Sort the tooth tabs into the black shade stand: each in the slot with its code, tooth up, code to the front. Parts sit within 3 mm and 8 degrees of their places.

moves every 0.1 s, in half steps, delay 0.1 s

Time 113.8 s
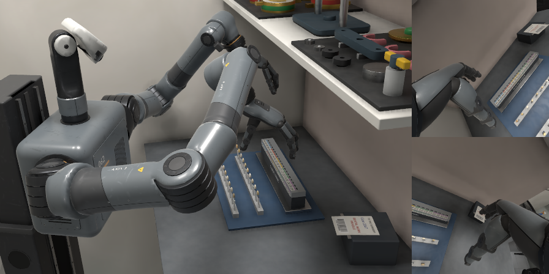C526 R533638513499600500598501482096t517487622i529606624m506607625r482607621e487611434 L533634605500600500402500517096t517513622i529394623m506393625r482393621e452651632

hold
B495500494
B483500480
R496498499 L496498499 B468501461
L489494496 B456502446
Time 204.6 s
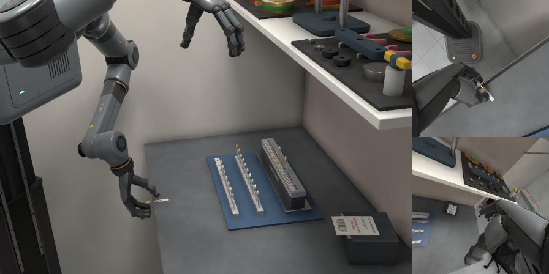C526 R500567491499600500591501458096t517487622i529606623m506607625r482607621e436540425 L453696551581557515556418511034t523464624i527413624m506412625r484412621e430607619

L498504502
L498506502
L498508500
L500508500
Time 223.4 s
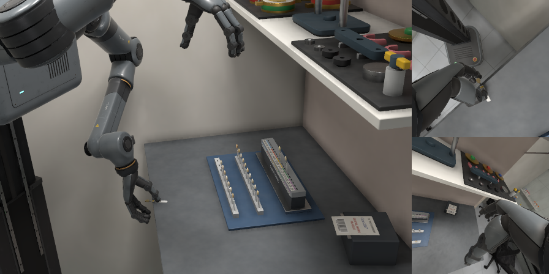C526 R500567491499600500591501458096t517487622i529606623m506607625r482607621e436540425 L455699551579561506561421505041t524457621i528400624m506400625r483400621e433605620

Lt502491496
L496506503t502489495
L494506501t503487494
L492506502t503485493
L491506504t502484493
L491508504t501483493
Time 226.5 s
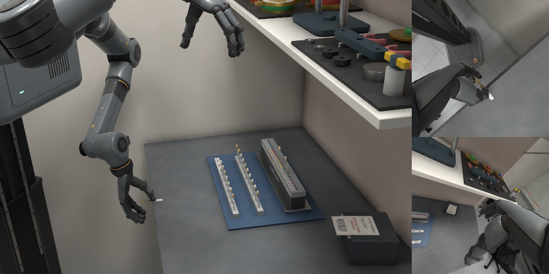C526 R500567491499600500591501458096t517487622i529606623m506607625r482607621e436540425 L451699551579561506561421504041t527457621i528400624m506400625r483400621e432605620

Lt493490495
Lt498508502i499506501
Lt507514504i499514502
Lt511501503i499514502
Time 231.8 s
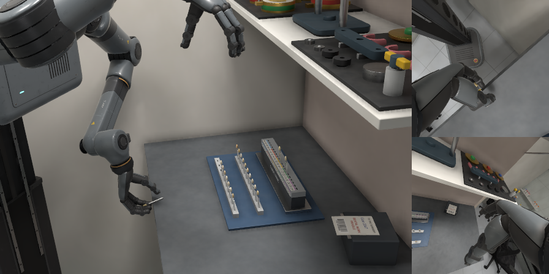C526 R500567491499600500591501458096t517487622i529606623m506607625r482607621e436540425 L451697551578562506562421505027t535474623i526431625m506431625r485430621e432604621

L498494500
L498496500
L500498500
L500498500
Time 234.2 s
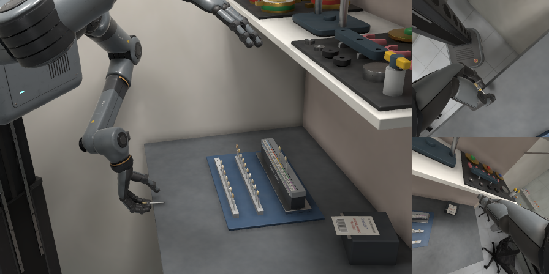C526 R500567491499600500591501458026t562599578i533637603m506646608r479641601e436540425 L451696551578562506562421505027t535474623i526431625m506431625r485430621e432604621

Rt478483512i498480512m500422443r507412456
Rt482487509i499488506m500469450r503452444
Rt492494502m500496479
Rt496497500i500500499m500500493r500499489
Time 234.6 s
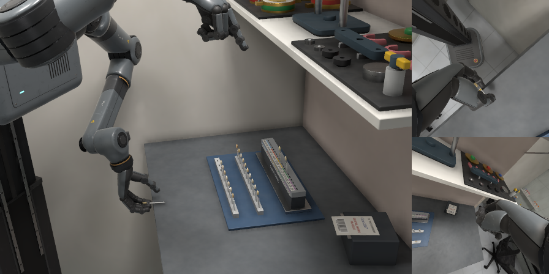C526 R500567491499600500591501458000t540580595i530611622m506540572r487537574e436540425 L451696551578562506562421505027t535474623i526431625m506431625r485430621e432604621

Ri500502498m500501495r500501494
Ri500503498r500501495
R495510503500496500500r500501497
R488528511500488500500
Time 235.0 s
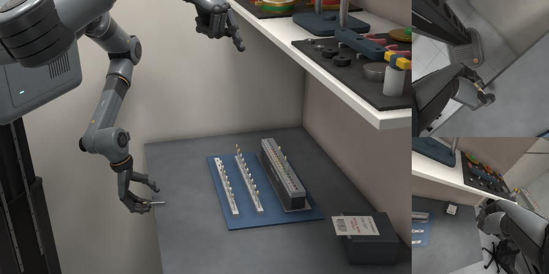C526 R500567491499600500591501458000t536577595i529607623m506540565r487537560e436540425 L451696551578562506562421505027t535474623i526431625m506431625r485430621e432604621

R481552518500482500500
R472574524500480498500
R467586529502478498500
R464592532502476500500
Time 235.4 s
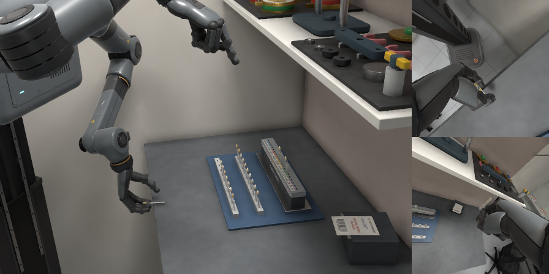C526 R496577495500600500595500469000t536577595i529607623m506541565r487537559e435545423 L451696551578562506562421505027t535474623i526431625m506431625r485430621e432604621

R464592534500474500500e498552490
R464592534500472500500
R464592532502470500500
R465592531502468498500
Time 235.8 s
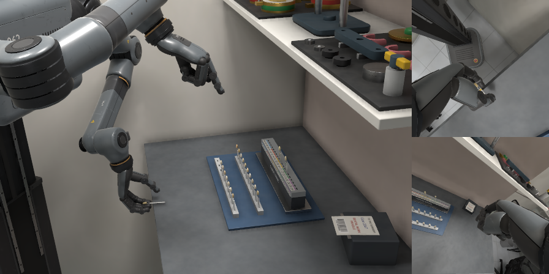C526 R488598502500600500599500488000t536577595i529607623m506541565r487537559e435556420 L451696551578562506562421505027t535474623i526431625m506431625r485430621e432604622

R465592531502468498500
R464590532500468498500
R464592532500466498500e491548498
R466592533502466500500e489550498
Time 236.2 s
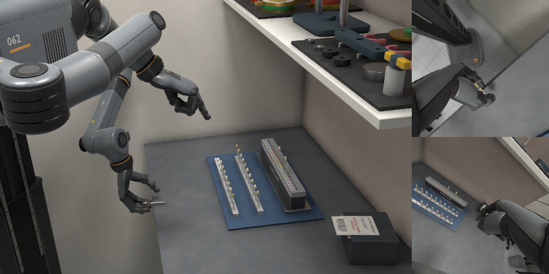C526 R480618509502600501599498513000t536577595i529607623m506541565r487537559e433565419 L451696551578562506562421505027t535474623i526431625m506431625r485430621e432604622

R465592531502466500500e490546502
R465592531502466498500
R464590532502466498500
R464590532500466500500
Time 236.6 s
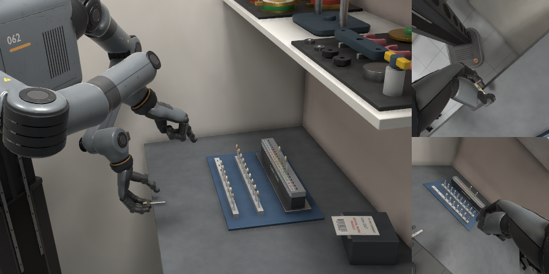C526 R473638517502600502592497538000t536577595i529607623m506541565r487537559e431575419 L451696551578562506562421505027t535474623i526431625m506431625r485430621e432604621

R465592531500468500500
R465592531502468498500
R465590531502470498500
R465592531502470498500e498542529
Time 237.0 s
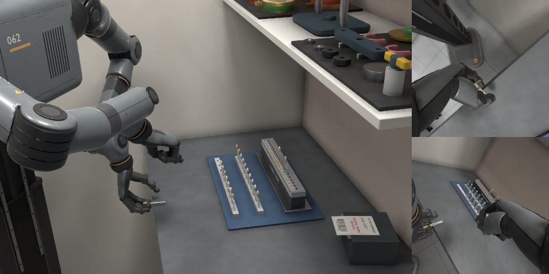C526 R465658524502600503580497560000t536577595i529607623m506541565r487537559e431583424 L451696552578562506562421505027t535474623i526431625m506431625r485430621e432604621

R469592531502472500500e498542533
R471590530500472500500e502538538
R477578527500474498500e506526540
R484560522502478498500
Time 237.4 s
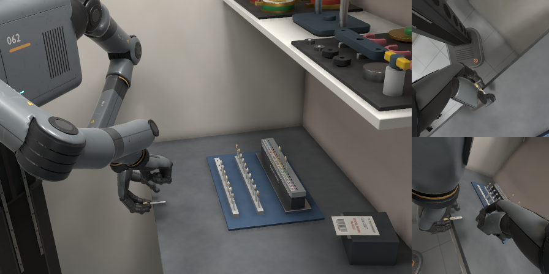C526 R458676530502600504567496574000t536577595i529607623m506541565r487537559e432592431 L451696551578562506562421505027t535474623i526431625m506431625r485430621e432604621

R489546515502480500500
R490538512500482500500
R496524509500488500500
R499510504
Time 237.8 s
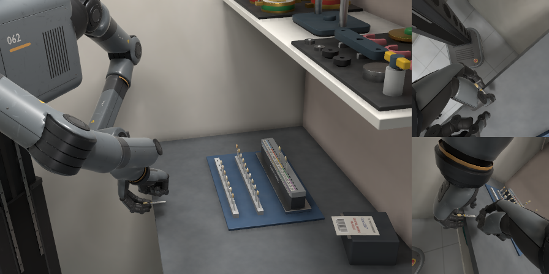C526 R455690535503600504552495585000t536577595i529607623m506541565r487537559e434593439 L451696552578562506562421505027t535474623i526431625m506431625r485430621e432604621

hold
hold
hold
hold
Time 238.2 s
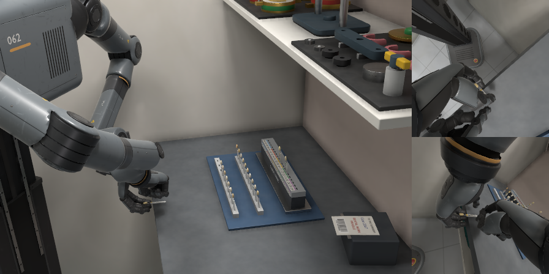C526 R455691535502600504550495586000t536577595i529607623m506541565r487537559e435593440 L451696551578562506562421505027t535474623i526431625m506431625r485430621e432604621

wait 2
R500502500
R498506500
R498510502
R498512502
R500512502
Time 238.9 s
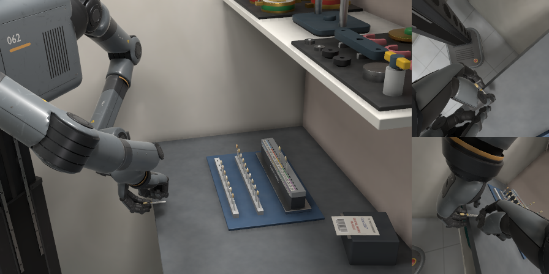C526 R454692536502600505550495586000t536577595i529607623m506541565r487537559e435594441 L451696551578562506562421505027t535474623i526431625m506431625r485430621e432604621

R500510500
R500510500
R500512500
R500512500
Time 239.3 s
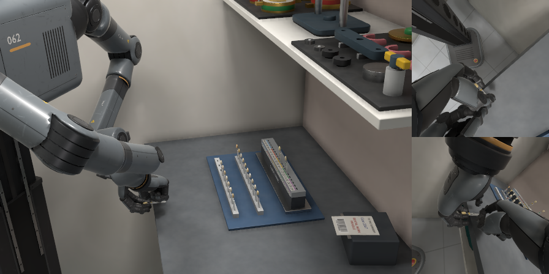C526 R454695536502600505550495586000t536577595i529607623m506541565r487537559e434595442 L451696552578562506562421505027t535474623i526431625m506431625r485430621e432604621

R500508500
R500506500
R500506500
hold
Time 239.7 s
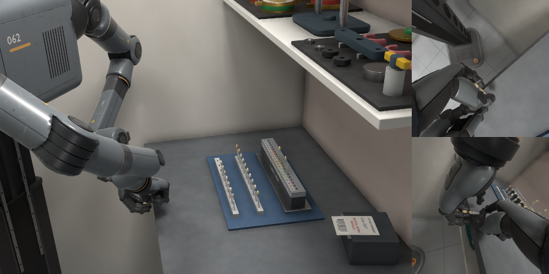C526 R455697536502600505550495586000t536577595i529607623m506541565r487537559e434596443 L451696552578562506562421505027t535474623i526431625m506431625r485430621e432604621

R500504500
R500504500
hold
R500502500
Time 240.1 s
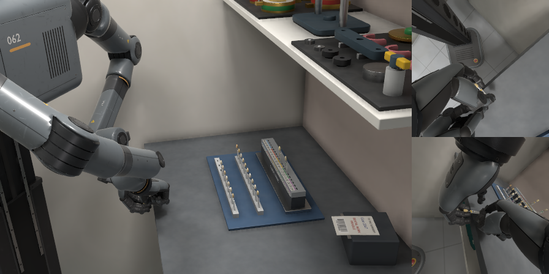C526 R455698536502600505550495586000t536577595i529607623m506541565r487537559e434597443 L451696551578562506562421505027t535474623i526431625m506431625r485430621e432604621

R500504500
hold
R500504498i500503498
Ri500504497
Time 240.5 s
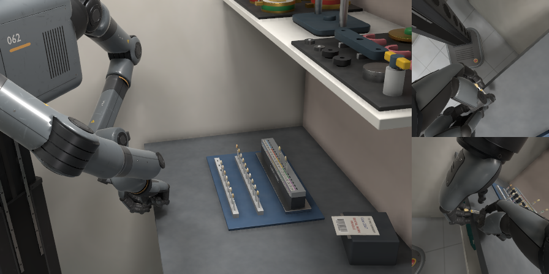C526 R455699536502600505550495586000t536577595i529607623m506541565r487537559e433597443 L451696551578562506562421505027t535474623i526431625m506431625r485430621e432604621

R500504500i500504497
R500500500i501504496
hold
Ri500502496
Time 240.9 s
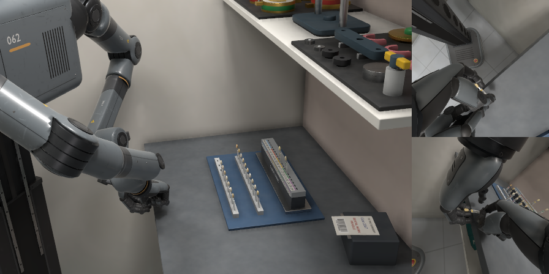C526 R454699536503600505550495586000t536577595i529609622m506541565r487537559e433597443 L451696551578562506562421505027t535474623i526431625m506431625r485430621e432604621

Ri500501499
Ri500499501
Ri500498502
Ri500499501
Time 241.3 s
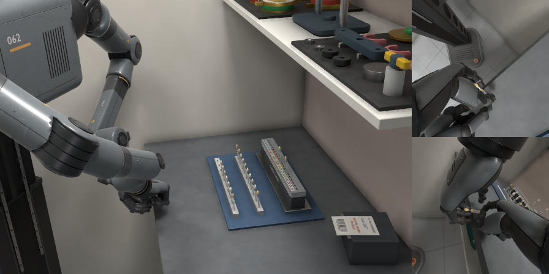C526 R454699536502600505550495586000t536577595i530611619m506541565r487537559e433597443 L451696551578562506562421505027t535474623i526431625m506431625r485430621e432604621

hold
R500502500
hold
R500502500
R500502500
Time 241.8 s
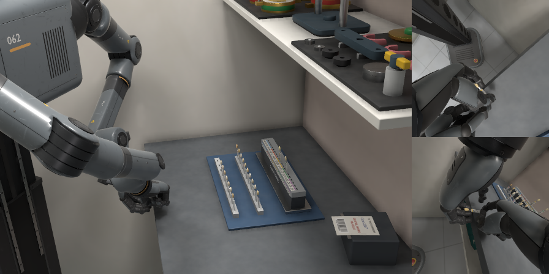C526 R454699536502600505550495586000t536577595i529610620m506541565r487537559e433597444 L451696552578562506562421505027t535474623i526431625m506431625r485430621e432604621

hold
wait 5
R498500500i500500501 L498500500
hold
R496500499 L496500499
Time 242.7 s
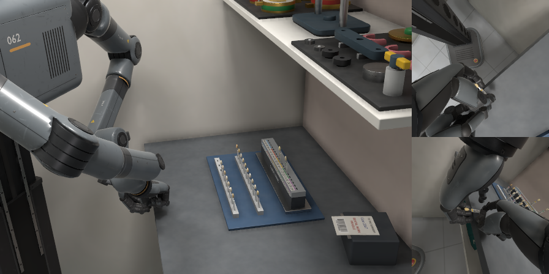C526 R454699536502600505550495586000t536577595i530610620m506541565r487537559e433597444 L451696552578562506562421505027t535474623i526431625m506431625r485430621e432604621

R494502499i500501500 L494500499
R492502500i500502499 L492500500
R492500500i500501500 L492500500
R494500499 L494500499
